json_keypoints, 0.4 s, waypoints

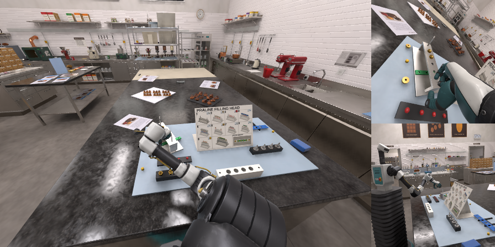R 455 -482 142, 6 -10 -99, 46 -88 11, 21, tips 17 22 106, 17 72 107, 6 44 74, -10 40 66, -21 39 60. Base. Head -58 34. Camera 38 -80 666, 43 -70 -57, -85 -53 0
{"arm": {"points": [447.4, -470.1, 261.5, 445.1, -463.8, 140.0, 464.0, -499.5, 144.6], "thumb": [16.7, 22.0, 106.3], "index": [16.7, 71.8, 107.3], "middle": [6.3, 43.6, 74.1], "ring": [-9.9, 40.3, 65.7], "little": [-21.4, 38.7, 59.8]}, "base": [0.0, 0.0, 0.000], "head": [-1.016, 0.599]}

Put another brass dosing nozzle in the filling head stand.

{"arm": {"points": [373.4, -415.2, 234.6, 369.1, -401.9, 113.7, 388.0, -438.0, 115.9], "thumb": [16.1, 22.4, 107.0], "index": [16.6, 71.2, 107.8], "middle": [6.3, 43.6, 74.2], "ring": [-9.9, 40.4, 65.8], "little": [-20.8, 38.8, 59.1]}, "base": [0.1, 0.0, 0.000]}
